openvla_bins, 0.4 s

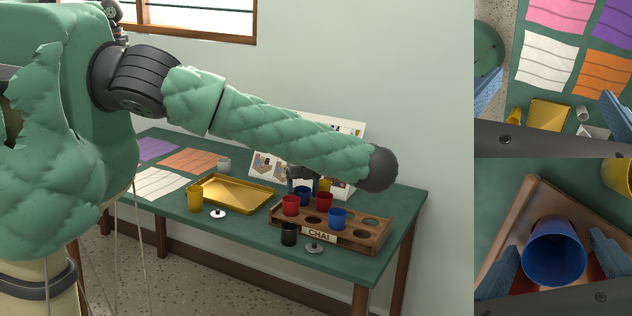R 226 127 1693, -1 92 39, 97 -8 21, 80. L -454 -338 1835, 0 92 39, 51 -33 79, 110. Base. Camera 1626, 1 -92 -39

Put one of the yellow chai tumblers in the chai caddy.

129 97 116 128 128 128 185 128 128 128 128 128 128 255 128 128 128
